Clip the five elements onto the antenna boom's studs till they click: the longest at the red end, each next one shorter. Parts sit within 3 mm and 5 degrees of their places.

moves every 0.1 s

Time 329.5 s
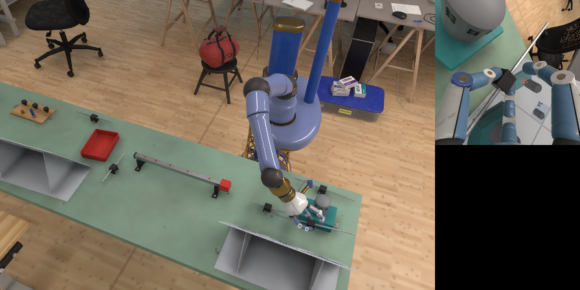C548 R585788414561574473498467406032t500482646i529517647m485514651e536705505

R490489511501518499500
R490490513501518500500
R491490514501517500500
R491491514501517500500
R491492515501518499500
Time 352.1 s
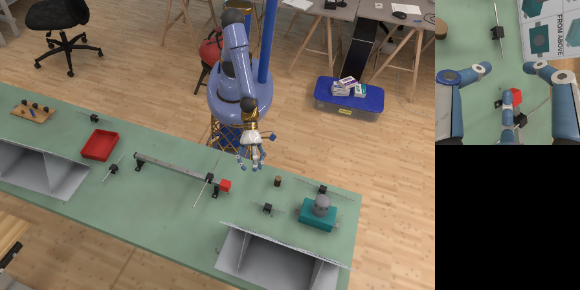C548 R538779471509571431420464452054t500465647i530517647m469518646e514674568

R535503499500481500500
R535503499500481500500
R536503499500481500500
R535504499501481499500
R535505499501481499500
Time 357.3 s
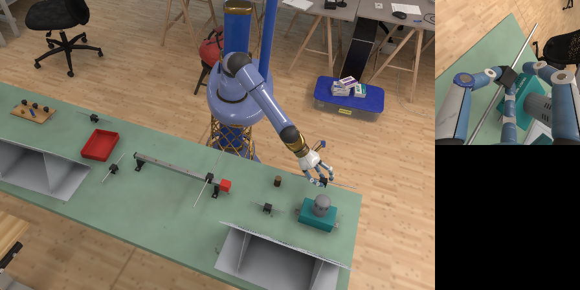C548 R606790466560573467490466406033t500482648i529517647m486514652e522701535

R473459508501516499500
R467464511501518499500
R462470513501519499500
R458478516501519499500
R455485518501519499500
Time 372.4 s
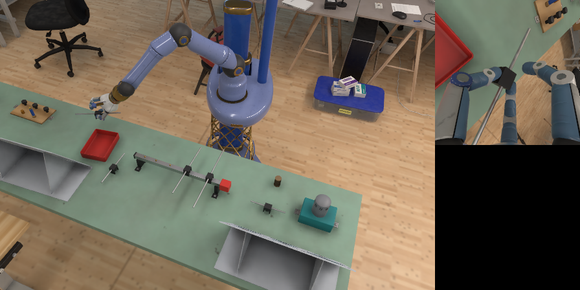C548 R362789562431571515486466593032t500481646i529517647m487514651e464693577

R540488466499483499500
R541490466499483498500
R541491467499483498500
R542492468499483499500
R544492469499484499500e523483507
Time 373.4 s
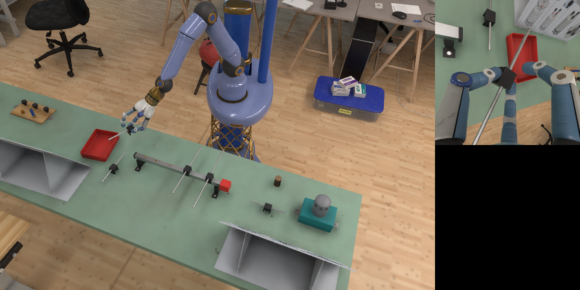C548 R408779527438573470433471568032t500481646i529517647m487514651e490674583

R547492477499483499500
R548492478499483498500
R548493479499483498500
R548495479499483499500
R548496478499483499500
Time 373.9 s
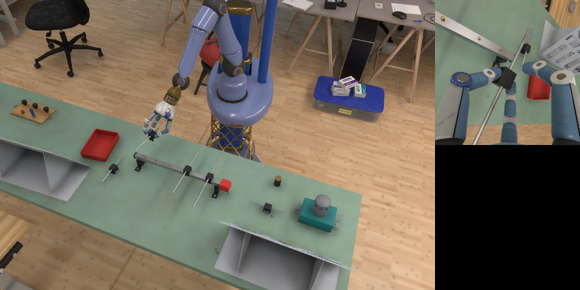C548 R434775514452573451415474545032t500481646i529517647m487514651e498670590

R546497477499484499500
R543499477499485498500
R537502478499490498500
R529506479499495499500
R519511481
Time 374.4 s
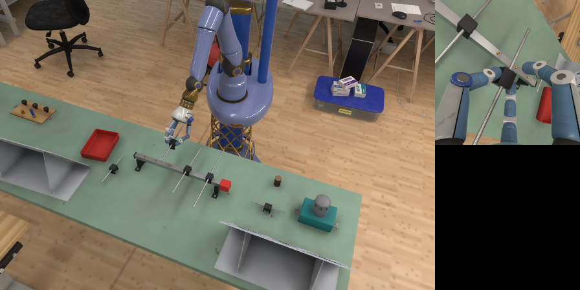C548 R455775502464572441407476527032t500481646i529517647m487514651e500669590

R509514485
R503509492
R501503497
hold
hold
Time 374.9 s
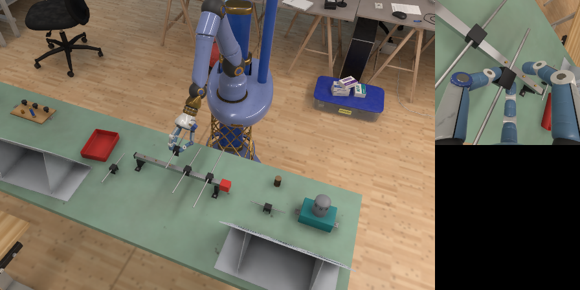C548 R458780498465572441407476526032t500481646i529517647m487514651e496671585

R495502492500501501500
R489504484500502503500e487508486
R486508479500502503500e482512482
R486511479499502503500e482514480
R490516485
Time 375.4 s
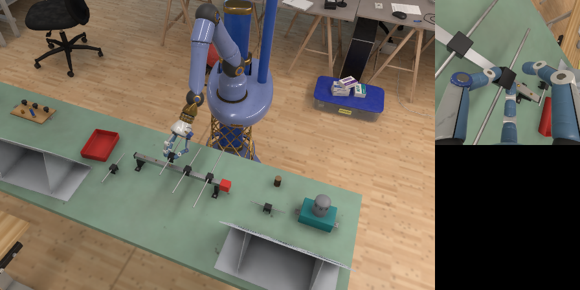C548 R452783490460571442408472529032t500481646i529517647m487514651e490676578

R495520492
R497518497
R499513500
hold
R500503500
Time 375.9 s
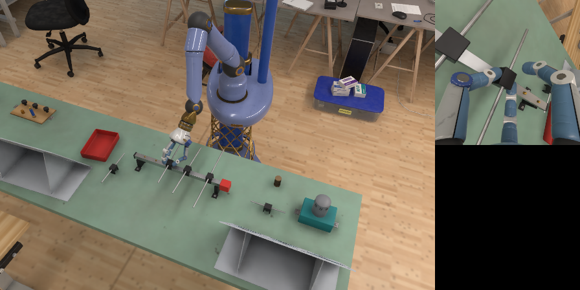C548 R451791488459570442409471529032t500482645i529517647m488515651e483681573

Rt500498502
Rt500497503
Rt500497503i491495500
Rt500501501i491495502
Rt500505499i491495502
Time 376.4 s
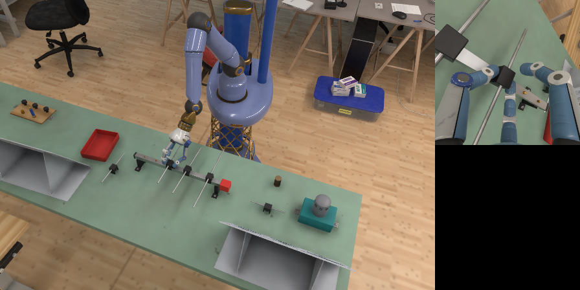C548 R450791488459570442409471529029t500477649i524514647m489512650e482681573

Rt500510497i490494501
Rt500512494i488493499
Rt500515491i490495498
Rt500514489
hold
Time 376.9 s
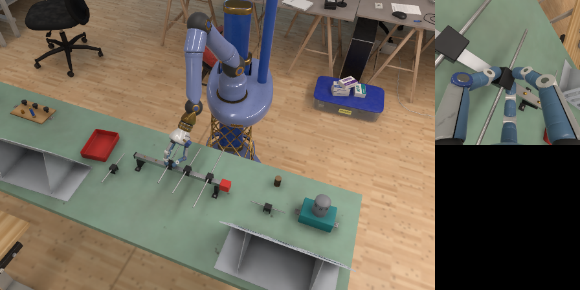C548 R451791488459570442409471529020t500481646i513509648m488514651e482681573

hold
hold
hold
R501505502
R502511503
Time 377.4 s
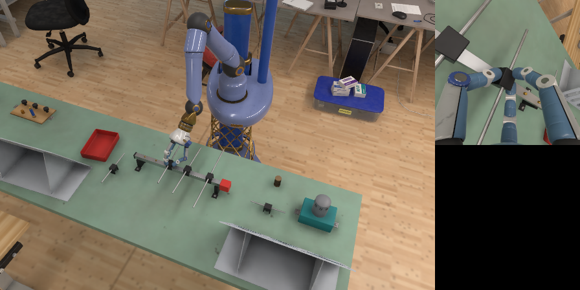C548 R451792488459570442409471529020t500482643i514510648m488515651e482681573

R502515504t500498504i495494497
R501516504t500500506i490490495
R501515503t500504505i486488494
R500514501t500503505
R498507499t500498505i487488494
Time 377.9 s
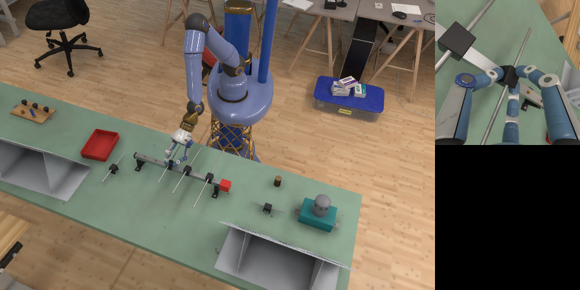C548 R452793489459568440409472529022t500485647i518512650m492519651e480682573

R496498496503501499500t500493504
R496492495
R498489496t500498496m508486495
R501490498t500494496i493497497m512489493
R502494499t500492496i496496498m509489495
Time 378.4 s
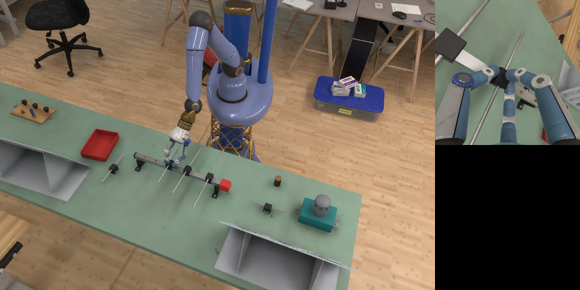C548 R450789488459570442409472530016t500477648i507501644m487512652e484680574

Rt500498494
Rt500506498
R503499499t500509500i499499499m509490495
R503503499
R503507499t500505502
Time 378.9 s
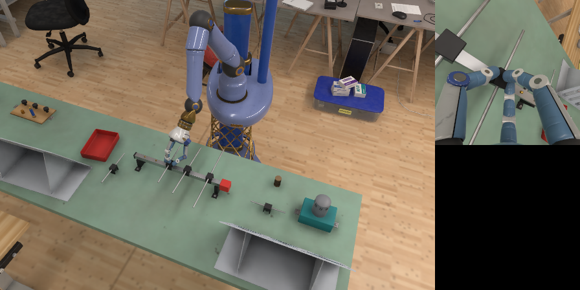C548 R450789488459570442409471530014t500478646i504498643m487513651e484680574

R502506499t500507501
Rt500509500
Rt500510499
Rt500510496i498498499m505487496
Rt500511494i510505503m502490496
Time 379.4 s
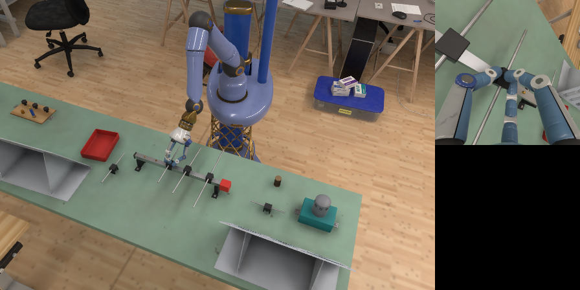C548 R451790488459570442409471530012t500482649i505500643m489516651e484680574

Rt500512492i510505500m504483494
Rt500511491i510504500
Rt500511491i511506501
Ri506504502
Rt500512494i503502502
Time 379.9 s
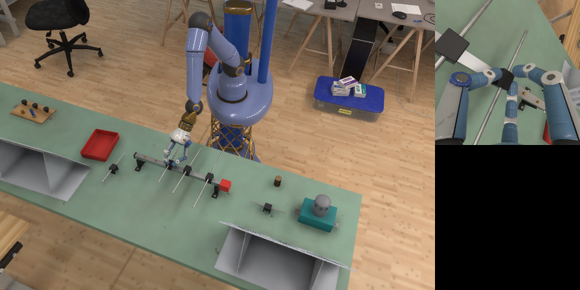C548 R451790488459570442409471530022t500482645i519507646m489516649e483681573

Rt500513496
hold
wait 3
R499496500
R500492500
R500493500
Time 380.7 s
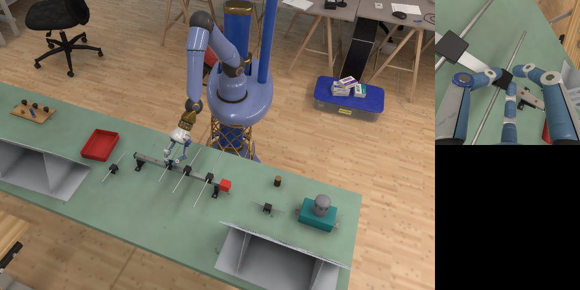C548 R451789487459571442409471529023t500482646i518507646m485515651e485680574

hold
hold
hold
Rt500497502m508488495
R501499502t500499501m503496499
R501498501t500499500m499500500
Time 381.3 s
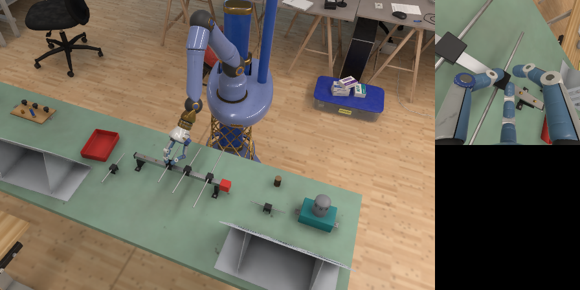C548 R450788488459570442409472530022t500484646i518507646m483513651e485679574

Rt500500499i501501500m498501500
R501498500t500499499i502501500m498501500
R500496501t500497500i503502500m498501499
R496488502t500494500i506504500m495501498
R491481503t500487501i510508500m489503496
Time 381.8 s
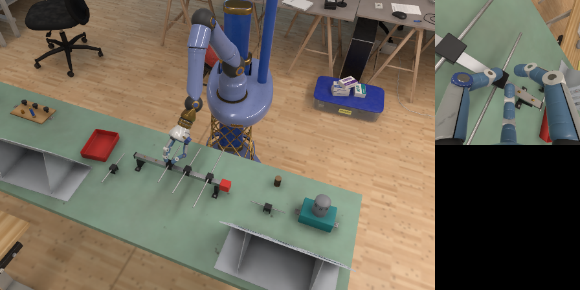C548 R450785488459570442409471529028t500482645i521509646m480516651e487678575

R480476506501497501500t500483501i513510500m487504496
R469476509501493501500t500487501i509508501m491503497
R459481513502491501500i504504501m496501499
R454488514502490502500i499501501
R452494514502490502500m500499500
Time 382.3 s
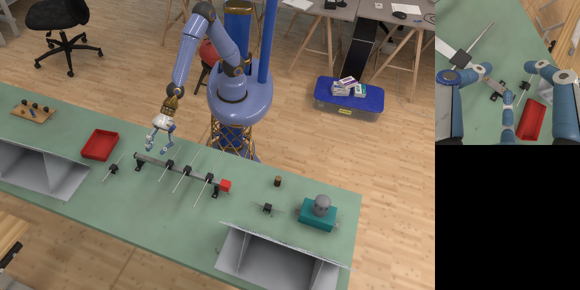C548 R433775493465571439407469517055t500466646i532518647m469518647e485676585

R450497515502490502500
R450500515502490502500
R451503514502491502500
R452507514501494501500
R453512513
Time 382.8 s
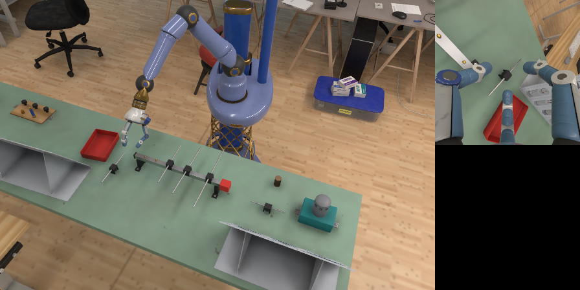C548 R407777501473573438406466500054t500466646i530518647m469518647e468685593

R457517511
R463521508
R471523504
R478524498
R486522494
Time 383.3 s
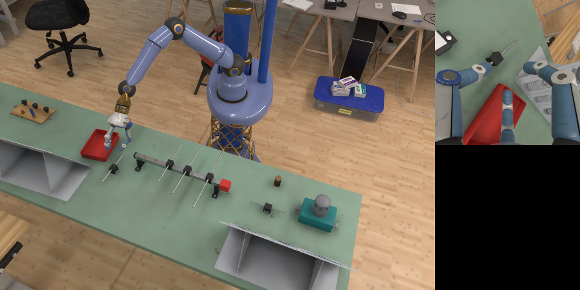C548 R388789505474574438406466500054t500466646i530518647m469518647e454698593

R492518493
R497511495
hold
hold
R500499500
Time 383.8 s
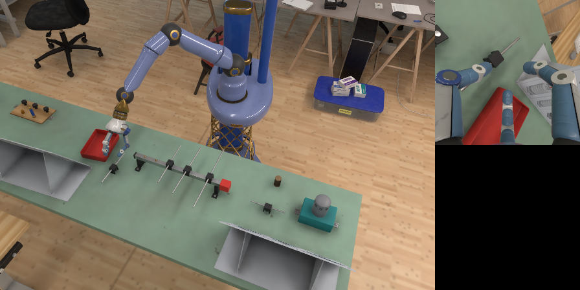C548 R386794503474573438406466500054t500466646i530518647m469518647e451703591

R500501499
R502508493
R504515486
R504520483499501500500
R501521484
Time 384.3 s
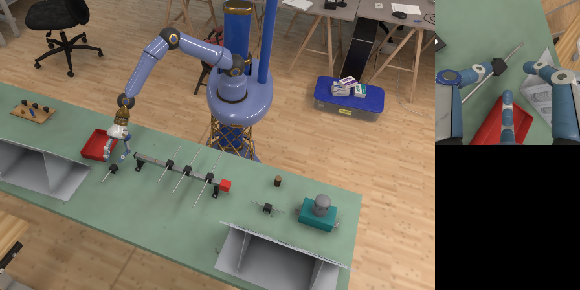C548 R387800498473573437406466500054t500466646i530518647m469518647e450707587

R499519487
R498516491
R499508496
hold
hold
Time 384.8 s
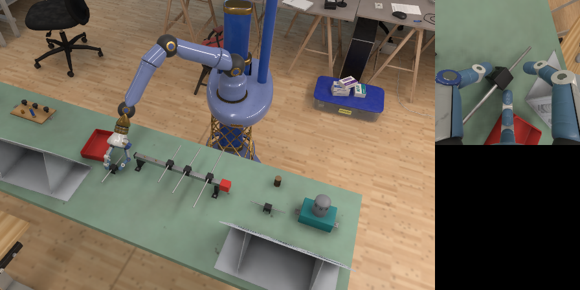C548 R387806494473573437406466501054t500466646i530518647m469518647e447712584

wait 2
R500500500
Rt500515500i499499500m509494502
Rm509495503
Rt500513500m509495502
Rm511494500
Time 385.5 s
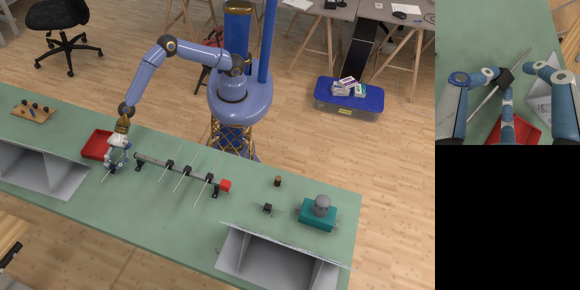C548 R387806494473573437406466501039t500479646i529517647m477514650e447712584

Rm513493498
Rm512493498
Rt500503500m512491498
Rt500506499m512489496
Rt500509498
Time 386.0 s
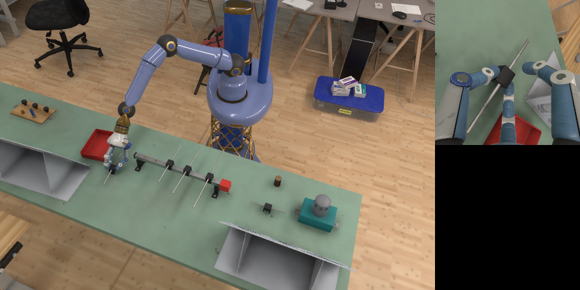C548 R387806494473573437406466501034t500478648i529517647m485511651e447712584

Rt500512496
Rt500514494
hold
hold
R500489499
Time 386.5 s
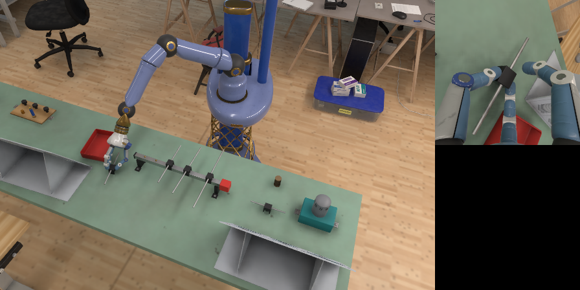C548 R387806494473573437406466501032t500481647i529517647m486514651e447712584

R501477497
R501468491500502499500
R502464482500503498500
R504464472499505497500
R509467468499506496500
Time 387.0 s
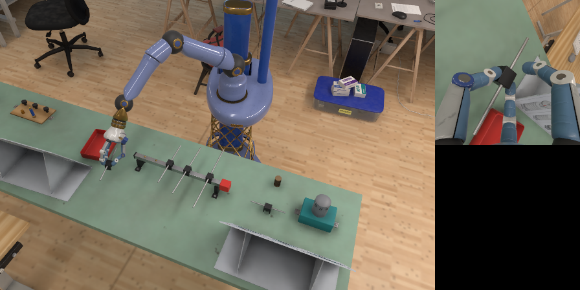C548 R387790486472573438405468506032t500481647i529517647m486514651e455703577

R523473480499506497500
R538477497499506497500
R545482512499506497500
R544487520500506497500
R544490524500505497500
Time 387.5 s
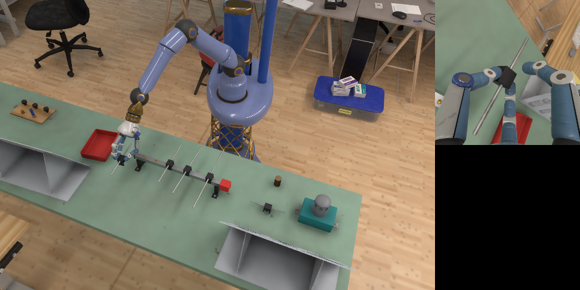C548 R406778485469573440405474518032t500481647i529517647m486514651e470688576

R544492526501504497500
R543494527
R543495527
R542496526
R539499524501499500500
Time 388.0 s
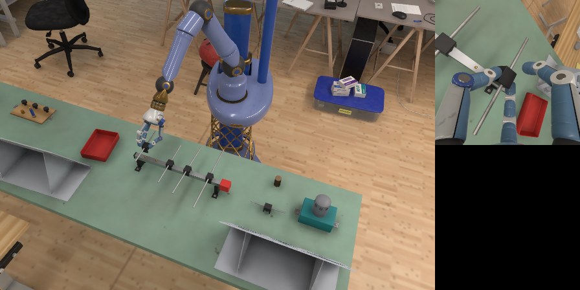C548 R429774499468574441405476522032t500481647i529517647m486514651e485675589

R534503520
R529507515
R519513508
R509515501
R503511498
